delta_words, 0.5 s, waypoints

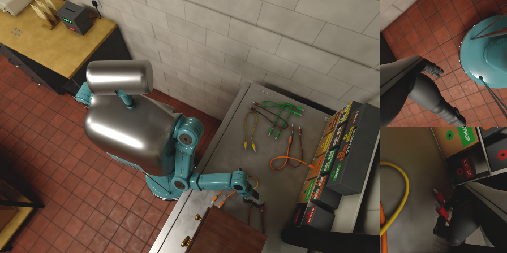R 247 1188 78, -12 94 -32, 94 0 -34, 3, tips 18 33 106, 18 59 108, 6 44 63. L -447 1624 578, -25 66 -71, -10 -75 -66, 96, tips 15 12 123, 21 -106 124, 4 -106 125. Base. Camera 2282, -4 92 39, 100 5 0

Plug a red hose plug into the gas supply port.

R right 2 up 28 away 61 cw 20 close 3t501509495i502490494m500500500 L away 1m500500500 B500500500
